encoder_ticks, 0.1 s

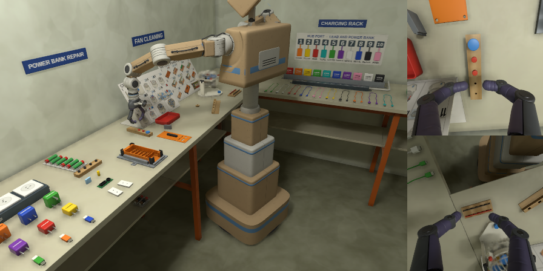R joints 114 43 -115 128 -73 8 83, 310 -278 1048, 0 0 -100, 1 100 0, 52, tips 0 -35 146, 0 34 147. L joints 90 67 -125 55 -59 19 10, 321 640 923, 0 0 -100, -27 96 0, 24, tips 0 21 130, 0 -20 131. Torso joints 615. Base. Camera -1063 1353 1587, 67 -59 -46, -68 -74 -4
3340,2538,734,3508,1222,2134,2994,52,0,-35,146,0,34,147,3075,2809,620,2679,1373,2269,2157,24,0,21,130,0,-20,131,615,0,0,2048

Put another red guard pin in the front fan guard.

3340,2538,734,3507,1222,2134,2994,52,0,-34,146,0,34,147,3038,2799,627,2670,1403,2270,2172,24,0,22,130,0,-21,131,615,0,0,2048
